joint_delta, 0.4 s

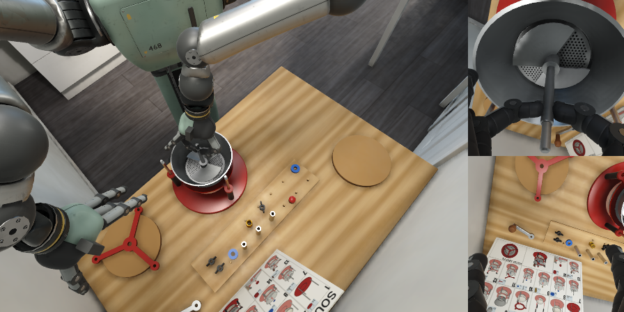R joints 142 17 -147 74 -72 57 -5, 608 -261 384, 0 1 -100, -72 70 1, 126, tips 0 -76 145, 23 98 133, 0 74 147, -23 98 133. L joints 114 14 -101 125 -64 2 70, 398 -52 196, 16 -23 -96, 69 72 -5, 6, tips 0 15 129, 23 -79 145, 0 -9 130, -23 -87 141. Torso joints 779. Base. Camera 766 -39 873, -42 10 -90, 37 93 -7

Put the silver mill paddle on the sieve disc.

R494501505503506494500500t500503500i500505496m500497500r500505496 L500500500500500501500494t500497499i500501500m500508495r500498499
